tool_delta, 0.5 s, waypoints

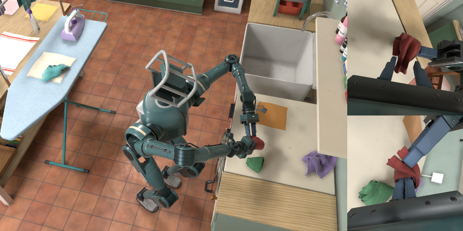R 433 1503 973, 72 52 46, 34 -84 42, 3. L 422 1498 1026, 10 59 -80, -72 -51 -47, 42. Base. Camera 2458, 0 79 61, 100 0 0

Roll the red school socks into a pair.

R500500500500500500497 L508494461500499499518 B500500500
